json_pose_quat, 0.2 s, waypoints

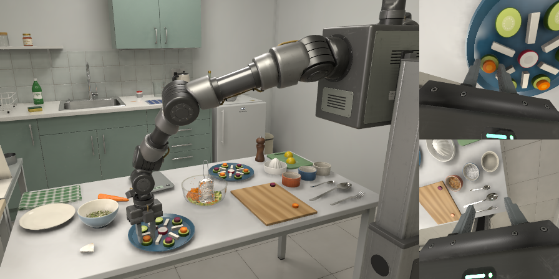R 500 -259 372, 0 0 -100, -3 -100 0, 60. L 311 700 30, 0 0 -100, 16 -99 0, 35. Base. Camera -655 866 665, 88 -37 -29, -39 -92 -1
{"right": {"position": [0.500, -0.259, 0.372], "rotation": [0.001, 1.000, -0.015, 0.000], "gripper": 0.060}, "left": {"position": [0.311, 0.700, 0.030], "rotation": [0.000, 0.997, 0.078, 0.000], "gripper": 0.035}, "base": [0.000, 0.000, 0.000]}

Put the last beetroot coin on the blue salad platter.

{"left": {"position": [0.311, 0.698, 0.038]}}
